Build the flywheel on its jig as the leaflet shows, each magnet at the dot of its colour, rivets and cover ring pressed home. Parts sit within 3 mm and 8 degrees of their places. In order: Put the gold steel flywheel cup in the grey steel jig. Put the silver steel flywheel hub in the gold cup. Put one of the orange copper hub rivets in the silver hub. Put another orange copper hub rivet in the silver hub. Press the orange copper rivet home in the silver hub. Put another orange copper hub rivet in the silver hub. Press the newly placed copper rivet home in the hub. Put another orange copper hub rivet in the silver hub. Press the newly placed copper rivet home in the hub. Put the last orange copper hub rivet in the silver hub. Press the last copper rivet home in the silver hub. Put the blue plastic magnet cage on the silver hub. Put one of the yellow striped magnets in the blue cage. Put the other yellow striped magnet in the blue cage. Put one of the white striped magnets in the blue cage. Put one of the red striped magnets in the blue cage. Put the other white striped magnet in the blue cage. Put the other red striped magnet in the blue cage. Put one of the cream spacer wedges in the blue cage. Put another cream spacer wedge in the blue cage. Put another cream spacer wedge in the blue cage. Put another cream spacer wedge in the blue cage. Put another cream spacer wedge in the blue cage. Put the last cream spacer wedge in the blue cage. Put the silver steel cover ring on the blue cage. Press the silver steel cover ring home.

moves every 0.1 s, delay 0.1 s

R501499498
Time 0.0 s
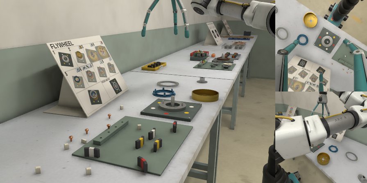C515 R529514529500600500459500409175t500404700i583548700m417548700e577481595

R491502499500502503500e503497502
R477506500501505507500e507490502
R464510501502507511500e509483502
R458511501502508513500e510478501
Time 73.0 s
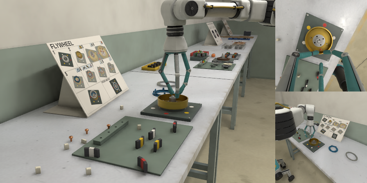C515 R535565504505600500584496446036t500484700i514507699m464521699e622493517

R501506498
R501509498
R501509499
R500506499501500500500
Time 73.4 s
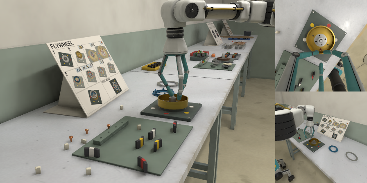C515 R535566504505600501592496461036t500484700i514507699m464521699e622493517

hold
hold
R501499498500500500500
hold
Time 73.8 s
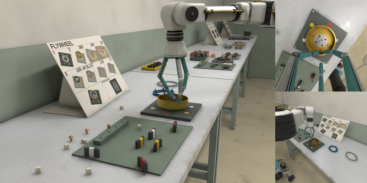C515 R535568504505600501592496461036t500485700i514507699m464521699e622494517

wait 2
R500499498
R501500498
R501503498
R501506498
R501507498
R500508499
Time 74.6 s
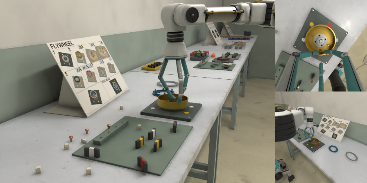C515 R535569503505600501592496461036t500485700i514507699m464521699e622494517

R500507499
R500508499
R500508498
R501508498
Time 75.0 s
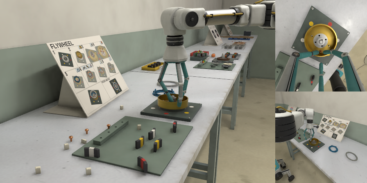C515 R535573503505600501592496461036t500485700i514507699m464521699e622495517

R501506499
R501504499
hold
hold
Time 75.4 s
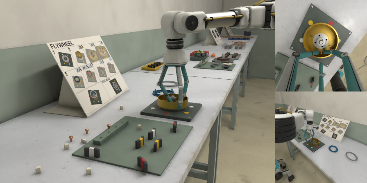C515 R535575503505600501592496461036t500485700i514507699m464521699e622496517

hold
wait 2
Rt500502501i497499501
hold
Rt500503500
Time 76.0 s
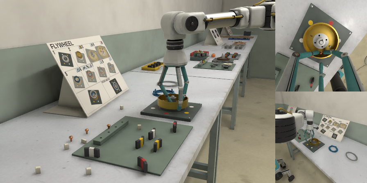C515 R535576503505600501592496461035t500485700i513507700m464521699e622496517

Rt500505499i496498500
Ri496498499
Rt500504499i496498499
Rt500504500i497498499
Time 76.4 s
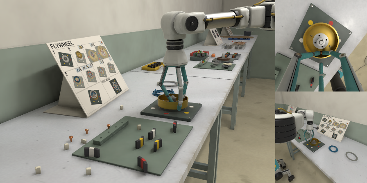C515 R535576503505600501592496461029t500490700i509505700m464521699e622496517

Ri496497499
Ri497496499
Rt500504499
Rt500505498i497494499
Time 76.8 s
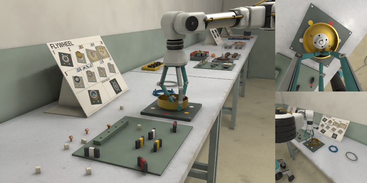C515 R535576503505600501592496461027t500492700i507505700m464521699e622496517

Rt500506498
Ri496493498
hold
hold
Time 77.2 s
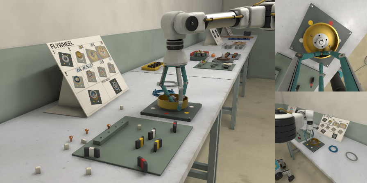C515 R535576503505600501592496461026t500493700i508505701m464521699e622496517

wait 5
R500498499
R500497499
R500496499
R500496499
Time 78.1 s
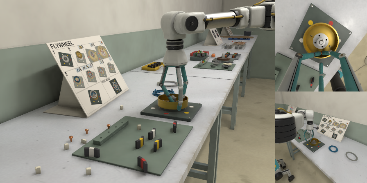C515 R535576503505600501592496461026t500493700i508505701m464521699e622496517

R500495499
R500495499
R500490499
R500486499
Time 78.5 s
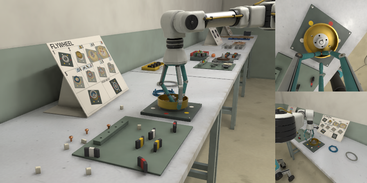C515 R535575503505600501592496461026t500493700i508505701m464521699e622496517

R500481498
R500480498
R501480498e501492500
R501481499
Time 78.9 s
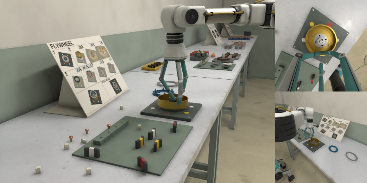C515 R535570503505600501592496461026t500493700i508505701m464521699e622495517

R500486499
R500491499
hold
hold
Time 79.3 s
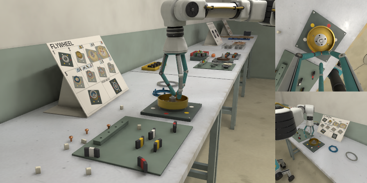C515 R535565504505600501592496461026t500493700i508505701m464521699e622493517

hold
R496499503500507500500
R491500507500515500500
R487500511500521500500
R485500512500523500500
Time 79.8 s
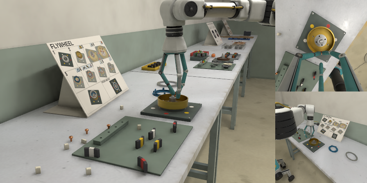C515 R534565504505600501590496458026t500493700i508505701m464521699e621492517

R486500513500524500500
R486500512501524500500
R486500512501523500500
R485500512501523501500
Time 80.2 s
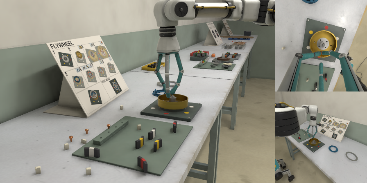C515 R529566509506600499573495432026t500493700i508505701m464521699e617492517

R485499512500523501500e488497499
R486500512500523501500
R486499512500523501500
R486501511501523500500
